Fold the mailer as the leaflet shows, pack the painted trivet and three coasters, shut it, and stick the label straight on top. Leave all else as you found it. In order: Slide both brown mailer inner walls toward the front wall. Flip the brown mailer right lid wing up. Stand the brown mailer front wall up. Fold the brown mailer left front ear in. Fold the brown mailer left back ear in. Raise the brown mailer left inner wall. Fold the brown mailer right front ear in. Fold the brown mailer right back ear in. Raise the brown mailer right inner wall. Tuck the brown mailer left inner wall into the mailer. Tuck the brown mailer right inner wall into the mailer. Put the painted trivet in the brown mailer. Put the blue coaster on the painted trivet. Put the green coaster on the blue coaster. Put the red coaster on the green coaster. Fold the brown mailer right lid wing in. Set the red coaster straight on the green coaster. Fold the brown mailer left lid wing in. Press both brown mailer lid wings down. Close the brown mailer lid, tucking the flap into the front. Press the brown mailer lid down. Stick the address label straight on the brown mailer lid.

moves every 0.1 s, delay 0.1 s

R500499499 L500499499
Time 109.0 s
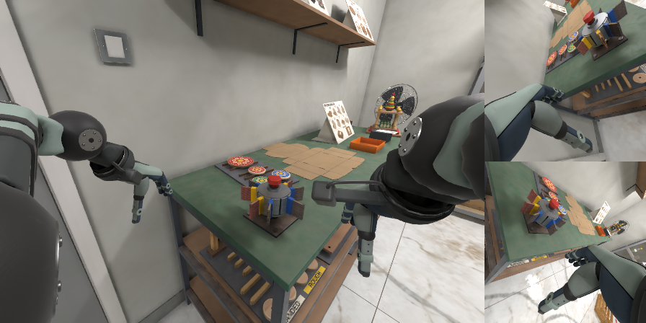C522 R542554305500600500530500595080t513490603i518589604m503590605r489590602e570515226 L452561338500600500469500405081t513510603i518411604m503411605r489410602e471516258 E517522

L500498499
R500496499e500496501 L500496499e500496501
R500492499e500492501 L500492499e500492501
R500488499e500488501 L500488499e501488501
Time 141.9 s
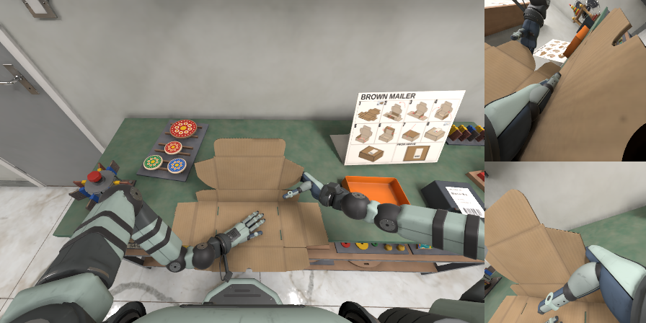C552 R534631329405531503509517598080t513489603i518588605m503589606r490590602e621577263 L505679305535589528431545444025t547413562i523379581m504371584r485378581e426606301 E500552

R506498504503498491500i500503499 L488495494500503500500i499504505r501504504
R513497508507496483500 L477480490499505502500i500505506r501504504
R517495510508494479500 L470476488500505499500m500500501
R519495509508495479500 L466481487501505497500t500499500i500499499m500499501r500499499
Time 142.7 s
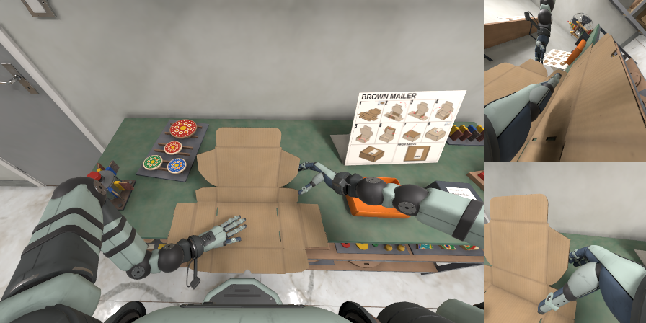C552 R548630333424565504505500600080t513489603i518589604m503589606r490590602e624572254 L485669297540588525425547453024t547413563i522381584m504371586r485379582e408594297 E500552

R514501477507493485500 L461497491501506497500
R505504472508487484500 L467497493502506497500
R496506468509484483500 L481498496i500500499
R490507466509483483500 L493500499
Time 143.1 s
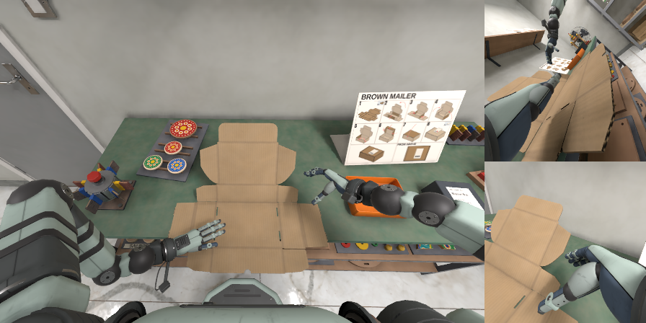C552 R555632325440580505494489599080t513489603i518589604m503589606r490590602e626576243 L469667294547585524424552461024t547413563i522380583m504371586r485379582e398588292 E500552

R489506467509482484500
R491505472508484485500 Li500501500
R494503483505490490500 Li501497496
hold
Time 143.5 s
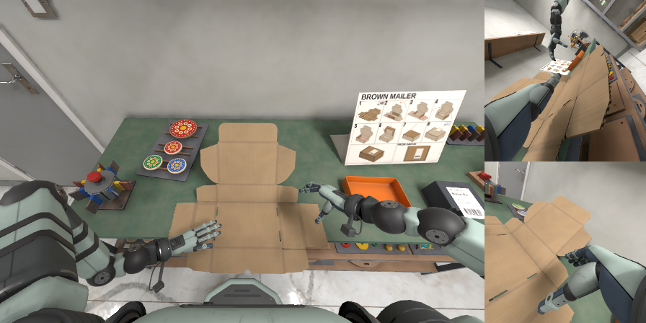C552 R551635311460591504467482593080t513489603i518589604m503589606r490590602e626580236 L467667294547585524424553462023t547413563i522383586m504371586r485379582e397587291 E500552

hold
Li500497496
hold
Li500501500
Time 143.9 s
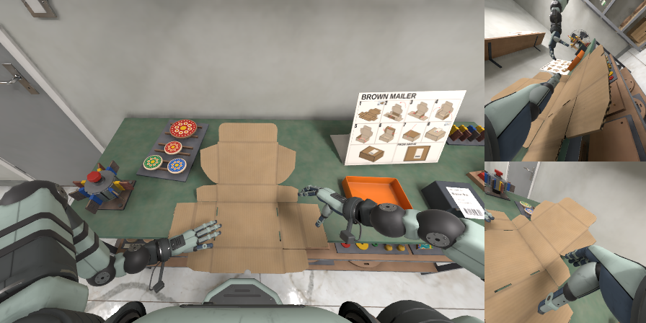C552 R551635310463593504464481591080t513489603i518589604m503589606r490590602e626580236 L467667294547585523424553462024t547413563i522382584m504371586r485379582e397587291 E500552

R500499498 L500500499i500498497
R500499498 L501500499
hold
hold
hold
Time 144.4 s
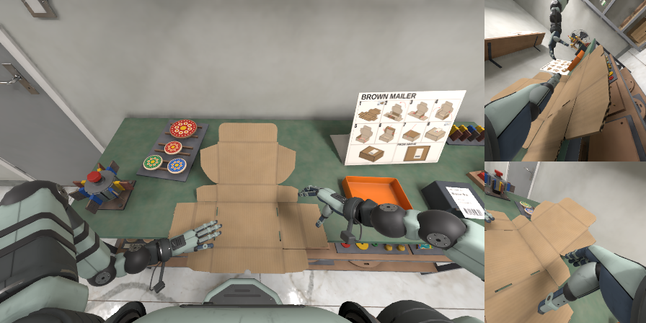C552 R551635310463593504464481591080t513489603i518589604m503589606r490590602e626580236 L468667294547585523424553462023t547413563i522382585m504371586r485379582e397587291 E500552

B496499499
B484497498
B469494497
B460493496
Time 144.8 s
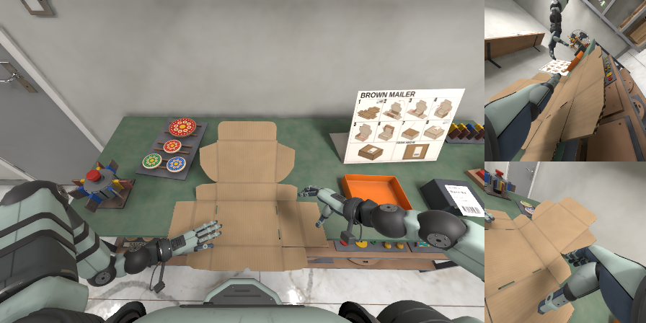C553 R551636309463593503464482591080t513489603i518589604m503589606r490590602e626580235 L468668292547585523424552462023t547413563i522382585m504371586r485379582e398587290 E500552

B463493496
B475495497
hold
hold
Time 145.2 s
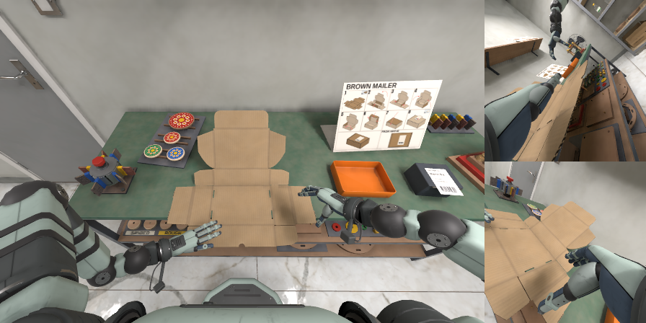C552 R551635312462593505464480591080t513489603i518589604m503589606r490590602e625581240 L467667296547585524424553463023t547413563i522382585m504371586r485379582e397588295 E500552

hold
hold
hold
hold
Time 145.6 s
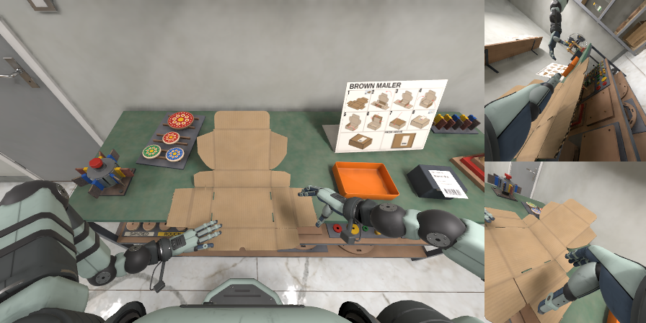C552 R551635309463593504464482591080t513489603i518589604m503589606r490590602e626580235 L468668293547585523424553462023t547413563i522382585m504371586r485379582e398587290 E500552

hold
hold
hold
hold
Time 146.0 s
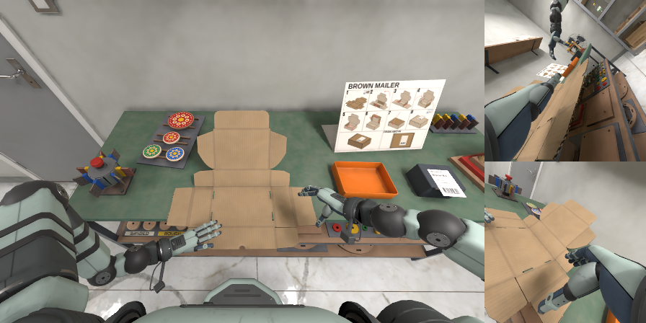C552 R551635310463593504464482591080t513489603i518589604m503589606r490590602e626580236 L468668294547585523424553462023t547413563i522382585m504371586r485379582e397587291 E500552

R489501503502490497500t500501500i500499500m500499499r500499500 L484500495501502498500
R477504510504479494500t500504501i500496501m500496499r500495500 L467501491502504495500
R469505515504474492500t500504501i500495501m500496500r500495500 L456502490502506494500e474498473
R466505517504475493500t500505501i500499500m500499500r500495500 L455503490502506494500e473498469
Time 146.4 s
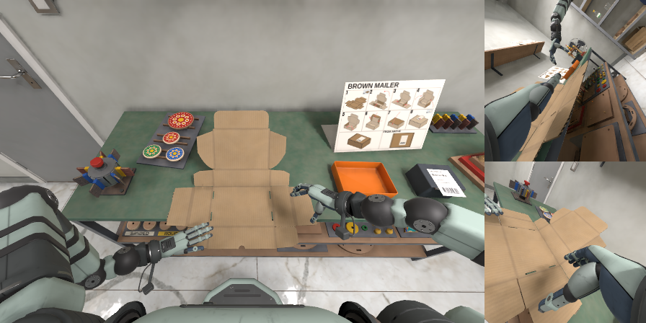C552 R545637313468595500445481582080t513491604i517584606m503587605r490587602e625575246 L459668292552582523425557466023t547413563i522382585m504371586r485379582e394587288 E500552

R465505517505475493500t500510502i500501500m500499501 L461502490502505494500e478502471
R464506516505474493500t500502500i500505498m500498500 L471504490502505495500e483506474
R465507516505475493500i500502499m500497500 L486509487502503497500
R465507516505475493500t500505501 L498515482501501498500
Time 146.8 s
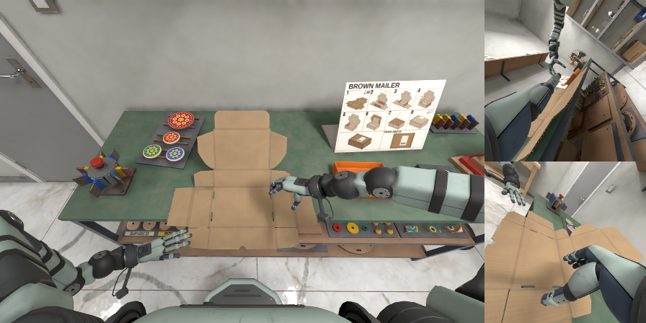C552 R531639321480598496417485554073t513498605i517582606m503585605r490584602e615563273 L445669288559578522427563474023t547413563i522382585m504371586r485379582e385587275 E500552

R467509514505475493500t500499500i500504499 L508524474501500498500e501530486
R470510512504475493500i501503499 L512530470e504537484
R474513508504475493500 L512530472500500499500e505535483
R479515505505476494500 L512525480501500498500e508531487
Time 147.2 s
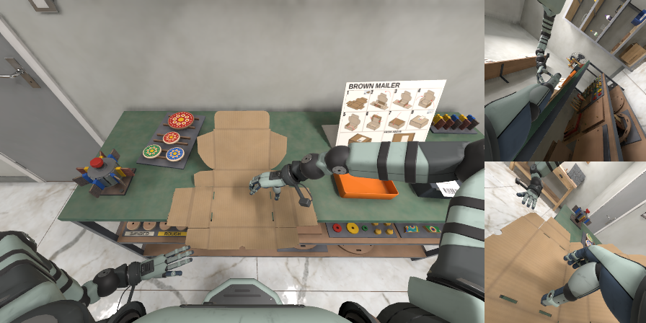C552 R517644327492600497402492519073t513497605i518583606m503583605r490584602e598559291 L448680277561576522429565475023t547413563i522382585m504371586r485379582e385599269 E500552

R485519502503485496500 L514519491501500498500e509525493
R489523500 L519513502501500498500e509519497
R493527499 L528509511501500497500e511515502
R494530499t500499500 L537507517501500497500e516516509
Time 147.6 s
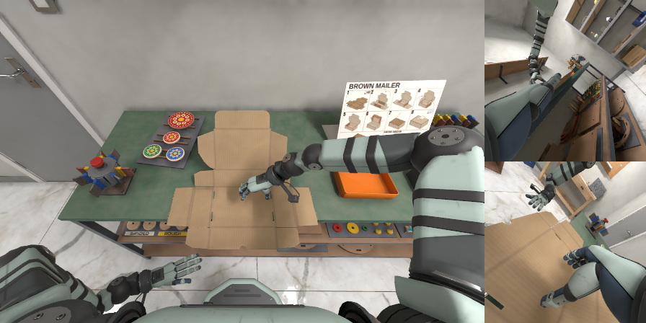C552 R511653328497600499400497501074t513496605i518583606m503583605r490584602e586562300 L455688276564573523431568476023t547413563i522382585m504371586r485379582e388610265 E500552

R495529499 L542506520501500497500e520517514
R496524499 L543506521501500497500e523517515
R498514499 L540505519502500497500e523516512
L534504516502500497500
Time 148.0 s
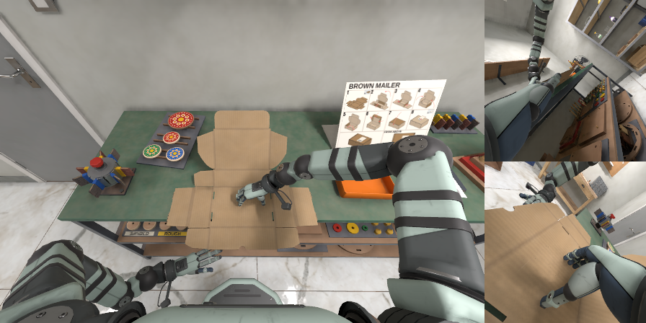C552 R508664328497600499400497501075t513495605i518583606m503583605r490584602e581570303 L472691284568569524435572477023t547413563i522382585m504371586r485379582e396618270 E500552

L520502509
hold
hold
hold
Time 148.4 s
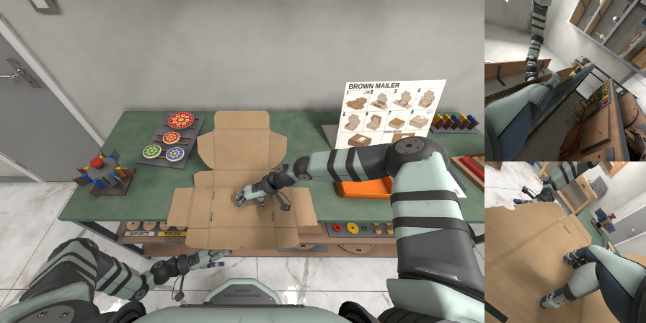C552 R508664328497600500400497501075t513495605i518583606m503583605r490584602e580571303 L479692288569568525436574478023t547413563i522382585m504371586r485379582e402622272 E500552

hold
Rt500501499
hold
R501500500
hold
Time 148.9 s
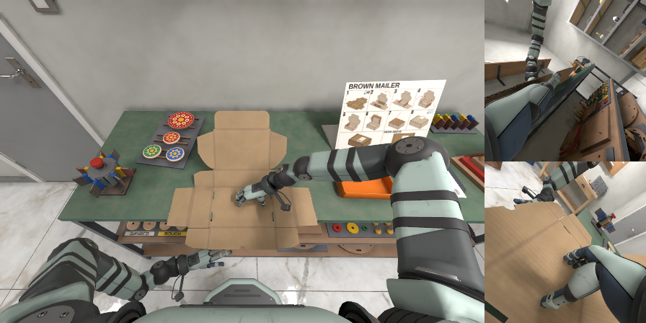C552 R508664328497600500400497501074t513496604i518583606m503583605r490584602e580571303 L479692288569568525436574478023t547413563i522382585m504371586r485379582e402622272 E500552

R501499499t500499501
hold
hold
R500501499
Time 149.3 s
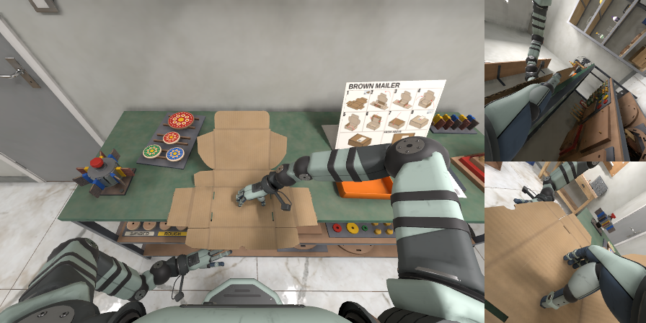C552 R509664328497600500400497501075t513495605i518583606m503583605r490584602e581571303 L479692288569568525436574478023t547413563i522382585m504371586r485379582e402622272 E500552

R500504499
R501507499t500500499
R502509499
R502511499t500502500
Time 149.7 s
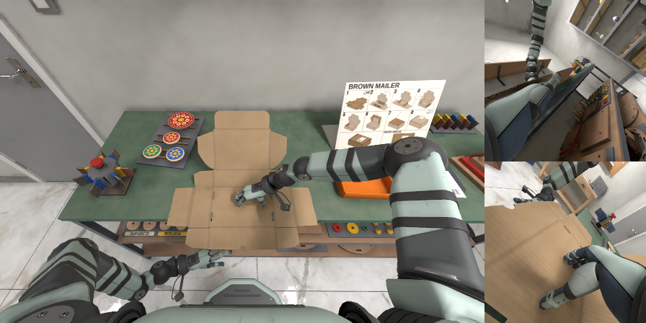C552 R508665329497600500400497501077t513493604i518583606m503583605r490584602e580571304 L479692288569568525436574478023t547413563i522382585m504371586r485379582e402622272 E500552

R503512499t500509502i499496500m500498500
R504513498t500514503i499494501m500498501
Rt499512502i500496500
Rt499510502i500499500m500499501
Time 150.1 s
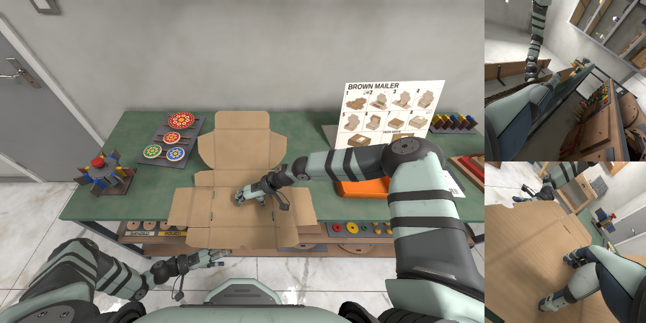C552 R508665330497600501400497501076t513492604i517580606m504582605r490584602e580572305 L479692288569568525436574478023t547413563i522382585m504371586r485379582e402622273 E500552

Rt499508502i500501500m500500501
Rt499507502
R504514498t499506502i500502500 L499492497499501501500
Rt499506501 L495479492498503503500
Rt499508502i500499500 L493472493498505506500
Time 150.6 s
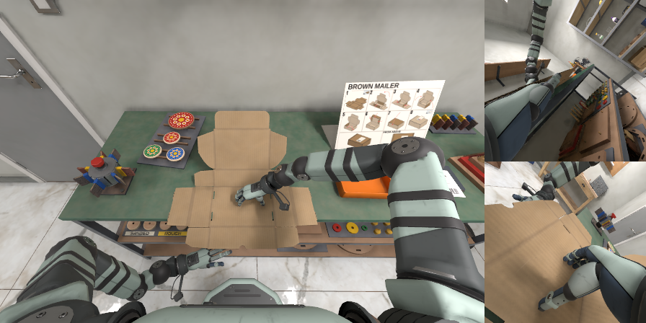C552 R508665330497600501400497501077t514492604i517581606m504582604r490584602e580572305 L479689287569569523435573478023t547413563i522382585m504371586r485379582e401621274 E500552

Rt499512502i500497500m500499501 L493473499498507507500
Rt499514502 L495477505498507507500m500499498
Rt499513502 L495480508498507507500
Rt499511502i500499500 L495482510498507507500r500497496
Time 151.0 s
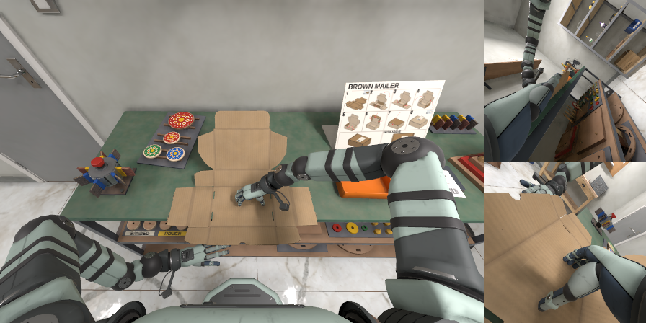C552 R508665330497600501400497501076t514491604i517580606m504582604r490584602e580572305 L476680287563576515426565482023t547413563i522382585m504372586r485381585e395605281 E500552

Rt499509502i500501500m499500501 L495482511499507507500
Rt499508502 L495482514499507507500r499496495e496467509
Rt499507501 L495483518499507507500e498467509
Ri500501500 L495483524499508509500r498495495e504466512
